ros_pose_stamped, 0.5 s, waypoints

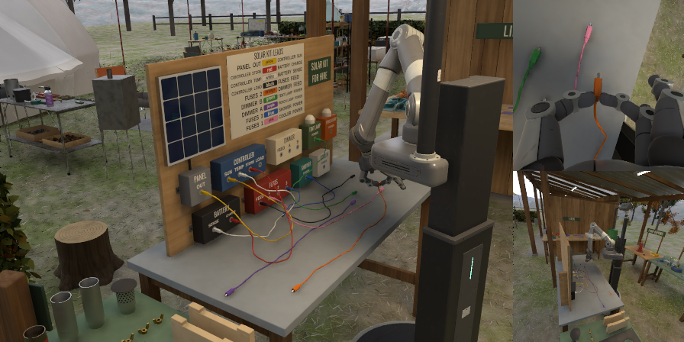R 372 -153 86, 1 -45 -89, -80 -54 26, 5, tips 0 -17 159, 30 94 177, 0 11 161, -30 94 176. Base. Camera -923 1364 851, 78 -53 -33, -57 -82 -4
pose: {position: {x: 0.3716, y: -0.1525, z: 0.0865}, orientation: {x: 0.870, y: -0.435, z: 0.108, w: 0.204}}
gripper: {position: 0.0054}
thumb: {thumb_x: 0.0000, thumb_y: -0.0173, thumb_z: 0.1585}
index: {index_x: 0.0303, index_y: 0.0939, index_z: 0.1767}
middle: {middle_x: 0.0000, middle_y: 0.0114, middle_z: 0.1608}
ring: {ring_x: -0.0303, ring_y: 0.0936, ring_z: 0.1762}
base: {forward: 0.0000, left: 0.0000, turn_left: 0.000}

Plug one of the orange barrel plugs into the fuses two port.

pose: {position: {x: 0.4181, y: -0.0549, z: 0.1126}, orientation: {x: 0.944, y: -0.268, z: 0.087, w: 0.174}}
gripper: {position: 0.0000}
thumb: {thumb_x: 0.0000, thumb_y: -0.0038, thumb_z: 0.1500}
index: {index_x: 0.0303, index_y: 0.0938, index_z: 0.1768}
middle: {middle_x: 0.0000, middle_y: -0.0101, middle_z: 0.1453}
base: {forward: -0.0001, left: 0.0000, turn_left: 0.000}
